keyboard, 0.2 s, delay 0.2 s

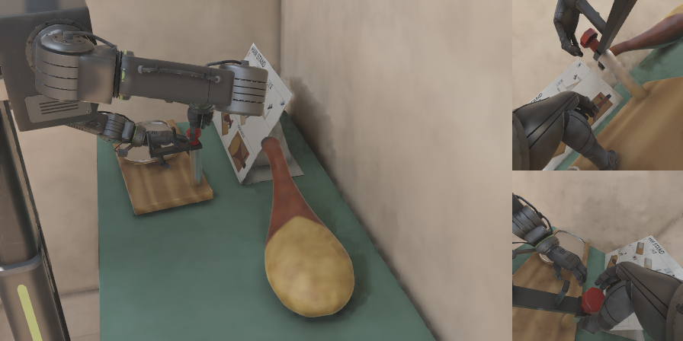R -173 713 1337, -17 99 0, 1 0 100, 55, tips 13 5 105, 18 73 105, 3 73 106, -11 74 102, -23 75 92. L -233 849 1424, 52 85 4, -85 52 -6, 66, tips 12 0 102, 18 -78 105, 3 -78 105, -10 -79 102, -24 -80 90. Base. Camera 909, -1 53 85, 100 1 0

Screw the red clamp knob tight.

R> l2 x4 thumb 0 5 0 index 0 -4 0 middle 0 -5 0 ring 0 -5 0 little 0 -5 0 L> r2 s1 z13
